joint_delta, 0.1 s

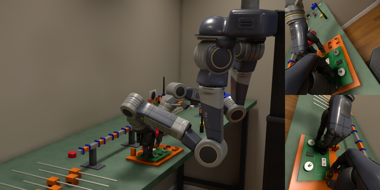R joints 41 23 -85 105 29 -70 -9, 376 26 38, 0 0 -100, 51 86 0, 6, tips 12 31 124, 16 60 125, 7 44 70, -10 42 62, -21 40 56. L joints 43 3 -37 107 41 -105 -77, 348 129 36, 1 -1 -100, -12 99 -1, 5, tips 15 -33 124, 15 -62 125, 6 -44 74, -10 -40 66, -21 -39 60. Torso joints 620. Base. Camera -312 1389 533, 47 -86 -19, -88 -48 1

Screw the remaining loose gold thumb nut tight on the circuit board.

R495501502500502498504505t504495500i499504500m500500500r500500500l500500500 L501492499484487513486501t500498500i499496502m500500500r500500500l500500499 T499 B500500500
